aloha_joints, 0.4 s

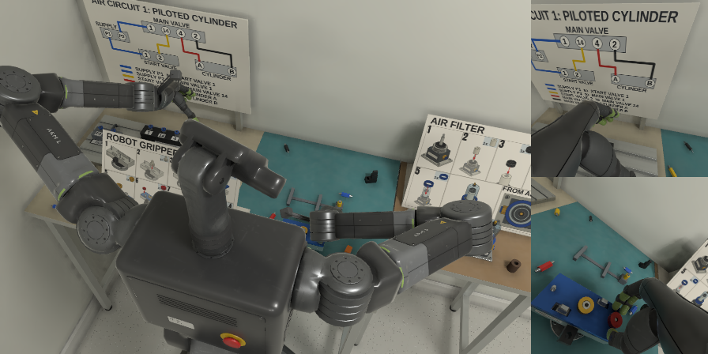R joints 79 45 -117 133 22 -81 110, 343 -151 83, 0 0 -100, 100 -8 0, 29, tips 15 25 124, 24 68 125, 6 68 125, -10 40 66, -21 39 60. L joints -41 124 21 111 48 -24 125, 531 302 271, 29 -51 -81, -87 -50 0, 96, tips 15 12 123, 21 -106 124, 4 -106 125, -13 -107 122, -28 -104 102. Torso joints 380. Base. Camera -355 -198 1159, 61 19 -77, 30 -95 0
[-0.722, 2.162, 0.374, 1.934, 0.845, -0.411, 2.175, 1.00, 0.015, 0.012, 0.123, 0.021, -0.106, 0.124, 0.004, -0.106, 0.125, -0.013, -0.107, 0.122, -0.028, -0.104, 0.102, 1.380, 0.781, -2.049, 2.328, 0.383, -1.414, 1.912, 0.30, 0.015, 0.025, 0.124, 0.024, 0.068, 0.125, 0.006, 0.068, 0.125, -0.010, 0.040, 0.066, -0.021, 0.039, 0.060, 0.380, 0.000, 0.000, 0.000]

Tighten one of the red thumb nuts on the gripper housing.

[-0.722, 2.162, 0.374, 1.934, 0.845, -0.411, 2.175, 1.00, 0.015, 0.012, 0.123, 0.021, -0.106, 0.124, 0.004, -0.106, 0.125, -0.013, -0.107, 0.122, -0.028, -0.104, 0.102, 1.381, 0.783, -2.047, 2.326, 0.385, -1.410, 1.910, 0.17, 0.015, 0.029, 0.124, 0.023, 0.061, 0.125, 0.006, 0.059, 0.125, -0.010, 0.040, 0.066, -0.021, 0.039, 0.060, 0.380, 0.000, 0.000, 0.000]
